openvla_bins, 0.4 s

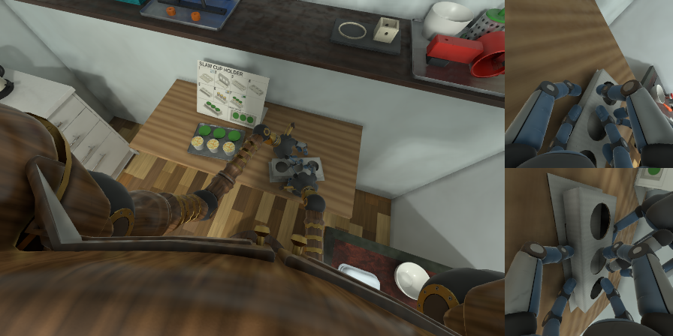R 241 30 1008, 0 -40 92, 70 -66 -28, 81, tips 0 -51 179, 49 0 178, 0 49 179, -50 -2 178. L 255 -69 1040, 76 32 56, 65 -33 -68, 45, tips 0 33 179, 33 0 179, 3 -32 178, -33 0 179. Camera 1822, 0 -43 -90

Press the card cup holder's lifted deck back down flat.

128 134 126 128 128 128 106 128 128 128 129 128 128 128 129 128 127 128 129 128 127 129 128 128 128 61 128 128 128 128 128 128 126 127 128 128 128 128
